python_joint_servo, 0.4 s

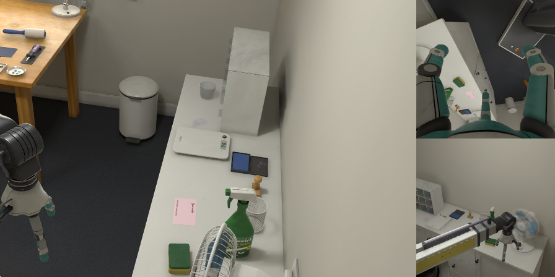R joints 72 38 38 -1 -90 -161, 201 -493 1180, -2 -1 -100, 3 100 -1, 141, tips 0 -79 148, 68 39 148, -68 39 148. Torso joints 946. Camera -68 -1303 2077, 56 58 -60, 77 -63 11
arm.servo_j([1.264, 0.038, 0.038, -0.018, -1.570, -2.802])
arm.gripper.move(0.141)
arm.move_thumb(0.000, -0.079, 0.148)
arm.move_index(0.068, 0.039, 0.148)
arm.move_middle(-0.068, 0.039, 0.148)
torso.move(0.946)

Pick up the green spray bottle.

arm.servo_j([1.109, 0.044, 0.044, -0.123, -1.583, -2.390])
arm.gripper.move(0.134)
arm.move_thumb(0.000, -0.075, 0.146)
arm.move_index(0.064, 0.037, 0.147)
arm.move_middle(-0.064, 0.037, 0.147)
